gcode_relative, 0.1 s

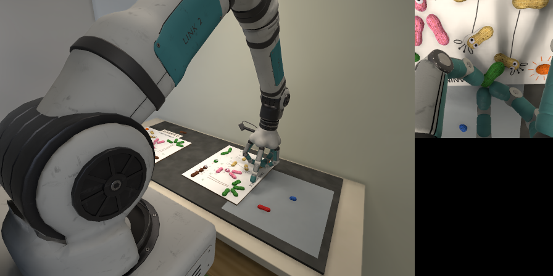R 628 2 46, -2 5 -100, 50 -87 -6, 11, tips 0 -14 133, 103 -34 137, 8 12 133, -7 10 132, -104 -33 137. Base. Camera -16 -209 453, 74 51 -43, 58 -81 3

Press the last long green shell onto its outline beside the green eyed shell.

G91 G1 X-1.9 Y24.4 Z-0.1 A0.3 B0.3 C-3.7 S7.3
